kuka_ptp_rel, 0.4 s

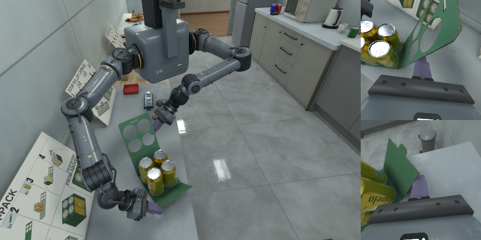R joints 68 60 -82 59 -46 39 -141, 615 -424 45, 40 65 -65, 85 -53 0, 0. L joints 90 1 -101 105 -29 -11 -85, 320 -270 149, -2 -76 -64, -100 3 0, 0. Torso joints 374. Base. Camera 967 -565 784, -63 45 -63, 59 80 -2

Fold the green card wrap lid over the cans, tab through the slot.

R: PTP_REL {A1 -4.24, A2 9.11, A3 3.97, A4 14.24, A5 2.46, A6 -3.65, A7 4.19}
R: GRIP(2.5)
L: PTP_REL {A1 6.05, A2 1.22, A3 4.38, A4 -8.25, A5 -3.48, A6 12.26, A7 0.18}
L: GRIP(1.2)
SET_torso({t1 4.0})
